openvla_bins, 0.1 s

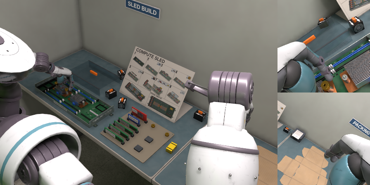R 252 113 857, -2 80 60, 67 -44 60, 119, tips 21 -14 152, 30 130 154, 6 130 155. L -432 -27 1794, -2 79 61, -66 44 -60, 0, tips 5 -45 153, 40 -72 155, 9 -55 87. Base. Camera 1133, 2 -80 -60

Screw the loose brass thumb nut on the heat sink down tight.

128 128 128 128 128 128 255 128 128 128 128 128 128 128 128 128 128 128 128 128 128 128 21 132 130 128 124 126 128 128 128 128 128 128 128
